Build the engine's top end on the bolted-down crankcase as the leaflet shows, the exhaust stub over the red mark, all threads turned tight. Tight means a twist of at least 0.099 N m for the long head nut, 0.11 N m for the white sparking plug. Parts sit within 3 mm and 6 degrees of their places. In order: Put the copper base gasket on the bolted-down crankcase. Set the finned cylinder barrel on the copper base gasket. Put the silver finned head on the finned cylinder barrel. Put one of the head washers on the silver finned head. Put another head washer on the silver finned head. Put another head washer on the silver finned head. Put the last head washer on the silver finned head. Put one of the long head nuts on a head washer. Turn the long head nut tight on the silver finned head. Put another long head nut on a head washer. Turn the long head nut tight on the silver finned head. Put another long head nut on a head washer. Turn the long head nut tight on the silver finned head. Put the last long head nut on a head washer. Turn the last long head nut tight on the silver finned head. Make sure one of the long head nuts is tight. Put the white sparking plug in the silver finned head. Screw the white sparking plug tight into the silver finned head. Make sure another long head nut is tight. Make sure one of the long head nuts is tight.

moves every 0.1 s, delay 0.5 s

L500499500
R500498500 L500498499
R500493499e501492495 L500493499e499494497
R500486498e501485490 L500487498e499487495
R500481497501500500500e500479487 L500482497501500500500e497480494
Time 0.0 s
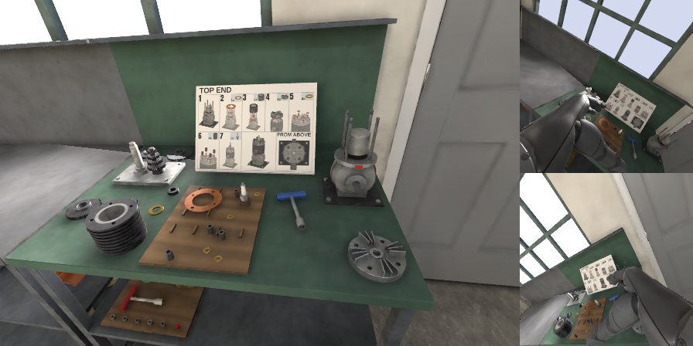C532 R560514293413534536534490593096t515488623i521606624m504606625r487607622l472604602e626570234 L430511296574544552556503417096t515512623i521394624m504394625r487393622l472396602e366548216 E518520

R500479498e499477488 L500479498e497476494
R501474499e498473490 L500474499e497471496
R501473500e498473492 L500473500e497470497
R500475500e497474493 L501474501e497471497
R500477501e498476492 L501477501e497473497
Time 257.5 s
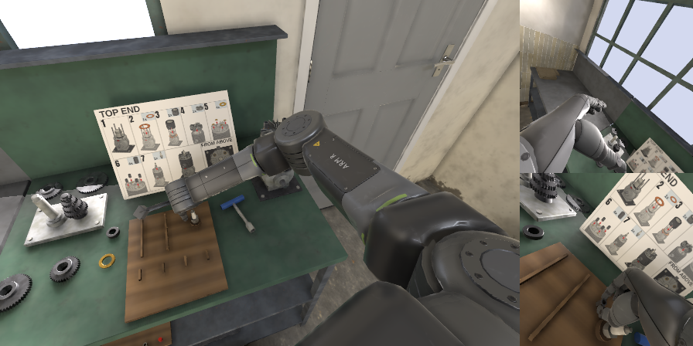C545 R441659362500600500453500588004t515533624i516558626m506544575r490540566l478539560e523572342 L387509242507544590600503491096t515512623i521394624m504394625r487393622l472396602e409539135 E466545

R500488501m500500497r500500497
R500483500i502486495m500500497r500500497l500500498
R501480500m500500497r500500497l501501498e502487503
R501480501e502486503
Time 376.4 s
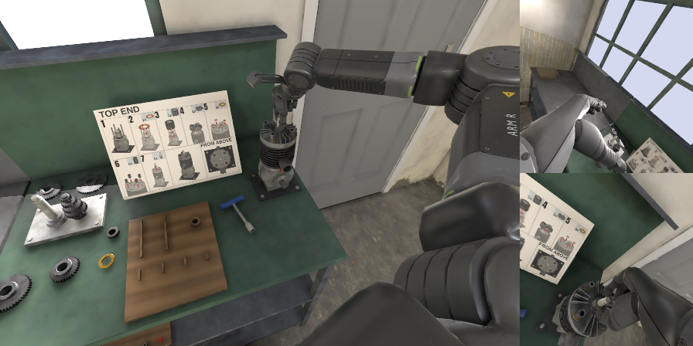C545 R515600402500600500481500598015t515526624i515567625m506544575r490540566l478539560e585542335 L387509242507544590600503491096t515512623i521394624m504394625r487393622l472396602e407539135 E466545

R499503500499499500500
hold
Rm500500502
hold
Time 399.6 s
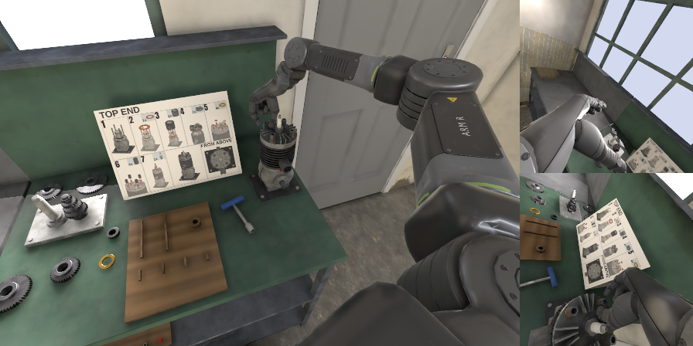C545 R505605407508600496407509537010t515530624i515566623m506543574r490540566l478539560e571548342 L387510242507544590600503491096t515512623i521394624m504394625r487393622l472396602e407539135 E466545

Rt500495501i497502501m500500501l500500501
Rt500505499i498502501m500500501l500501500
Rt503523491i502482494m500500497r500501498l500500498
Rt505537481i505469485r500500497l501500497
Rt504535481i504473487m500500497r500500497l501500497
Ri504473487m500500497r500500497
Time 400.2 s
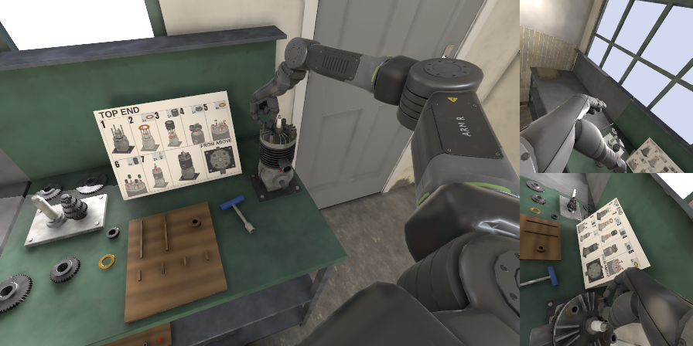C545 R505605407508600496408509537004t515535623i515565622m506543574r490540565l479539559e571548342 L387510242507544590600503491096t515512623i521394624m504394625r487393622l472396602e407539135 E466545

Rm500500497r500500497l500500498
Rm500500497r500500497l500500498
Rt504534481i503472487m500500497r500501497l500500498
hold
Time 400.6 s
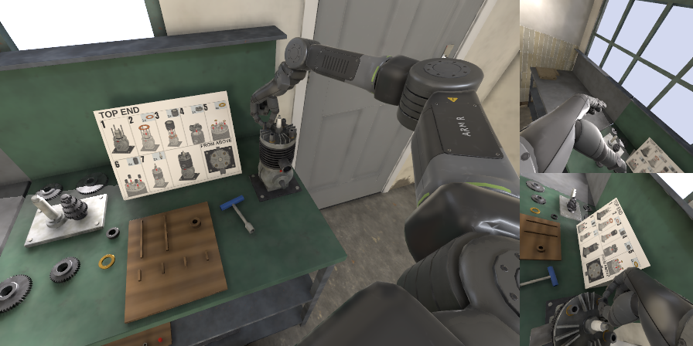C545 R505605407508600496408509537000t517538622i518560621m506543571r490540563l479539557e571548342 L387509242507544590600503491096t515512623i521394624m504394625r487393622l472396602e407539135 E466545

Rm500500497r500501497l500501498
R498500500501503500500
R498500500501510500500
R498500500501515499500t504535480m500501499r500501499l500501499
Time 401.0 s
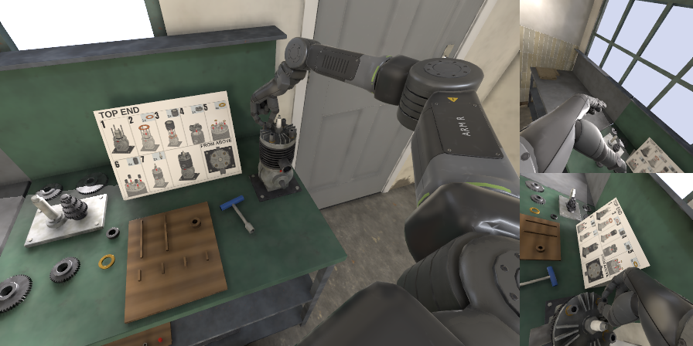C545 R505605407508600496408509537000t517538623i518559622m506543567r490540560l479540554e571548342 L387510242507544590600503491096t515512623i521394624m504394625r487393622l472396602e407539135 E466545

R498500500501517499500
R498500501501517499500
R499500501501517499500e503491498
R499500502502518499500
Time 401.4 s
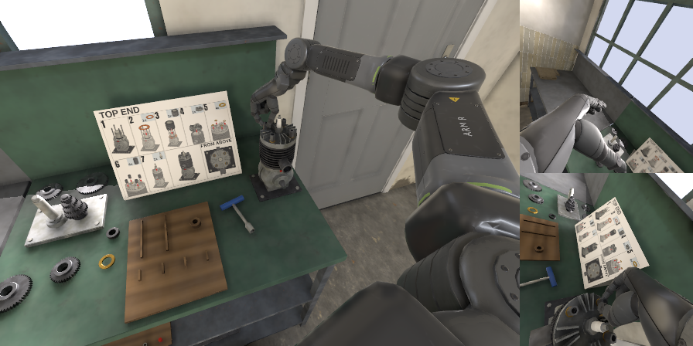C545 R505605407508600496409508540000t516537623i516559622m506543564r490541557l478540552e572548342 L387510242507544590600503491096t515512623i521394624m504394625r487393622l472396602e407539135 E466545

R499500502502518499500t509534481m500501499r500501499
R499500502501517499500
R500500502501517499500t512535480
R500499502501514499500
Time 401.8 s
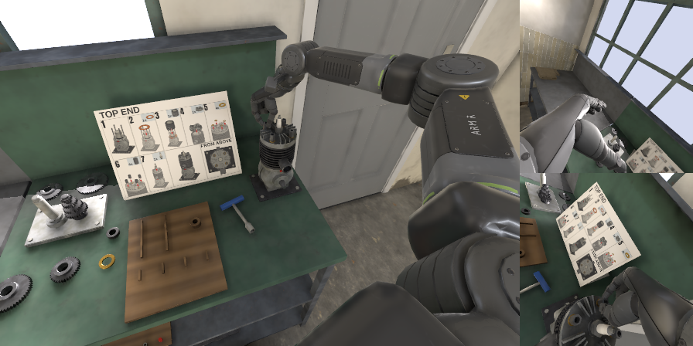C545 R505605407508600496421509560000t513538623i517558622m506544563r490542556l478541551e574546341 L387510242507544590600503491096t515512623i521394624m504394625r487393622l472396602e407539135 E466545

hold
hold
Rt515535480
hold
